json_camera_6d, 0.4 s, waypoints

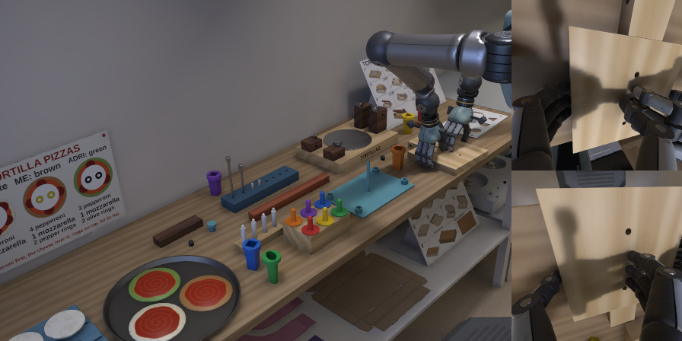R 730 -95 2009, -11 93 34, -78 13 -61, 93, tips 0 -59 144, 23 53 146, 0 51 147, -23 53 147. L 639 -56 1950, 31 73 61, 72 -60 35, 72, tips 0 44 145, 23 -46 146, 0 -46 146, -23 -46 146. Base. Camera 949, -8 -88 -47
{"right": {"position": [0.730, -0.095, 2.009], "rotation": [0.617, 0.331, -0.714, -0.779, 0.134, -0.612], "gripper": 0.093, "thumb": [0.000, -0.059, 0.144], "index": [0.023, 0.053, 0.146], "middle": [0.000, 0.051, 0.147], "ring": [-0.023, 0.053, 0.147]}, "left": {"position": [0.639, -0.056, 1.950], "rotation": [-0.624, -0.329, 0.709, 0.717, -0.603, 0.351], "gripper": 0.072, "thumb": [0.000, 0.044, 0.145], "index": [0.023, -0.046, 0.146], "middle": [0.000, -0.046, 0.146], "ring": [-0.023, -0.046, 0.146]}, "base": [0.000, 0.000, 0.000]}

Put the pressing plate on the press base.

{"right": {"position": [0.723, -0.102, 2.000], "rotation": [0.617, 0.330, -0.714, -0.778, 0.125, -0.615], "gripper": 0.078, "thumb": [0.000, -0.042, 0.145], "index": [0.023, 0.053, 0.146], "middle": [0.000, 0.055, 0.146], "ring": [-0.023, 0.052, 0.147]}, "left": {"position": [0.647, -0.069, 1.950], "rotation": [-0.621, -0.331, 0.711, 0.713, -0.614, 0.338], "gripper": 0.056, "thumb": [0.000, 0.046, 0.144], "index": [0.023, -0.037, 0.146], "middle": [0.000, -0.037, 0.146], "ring": [-0.023, -0.037, 0.146]}, "base": [0.000, 0.000, 0.000]}
